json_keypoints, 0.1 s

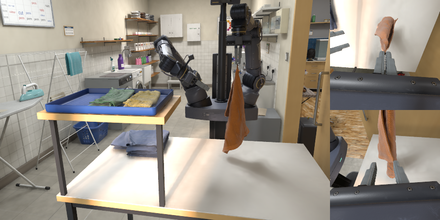R 511 -70 1172, -19 81 -55, 97 22 0, 36. L 496 77 1296, 4 1 -100, 0 100 1, 2. Base. Camera 1803 14 1415, -94 -22 -27, -21 98 -3
{"right": {"points": [533.2, -167.8, 1238.4, 483.3, -76.6, 1172.1, 538.1, -64.1, 1172.0]}, "left": {"points": [491.0, 76.6, 1415.5, 496.1, 88.5, 1295.7, 496.1, 66.1, 1295.6]}, "base": [0.0, 0.0, 0.000]}

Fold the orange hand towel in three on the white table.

{"right": {"points": [536.0, -165.6, 1234.6, 485.2, -73.6, 1170.2, 539.9, -60.6, 1170.1]}, "left": {"points": [491.2, 76.6, 1415.7, 495.9, 88.6, 1295.8, 495.3, 65.0, 1295.7]}}
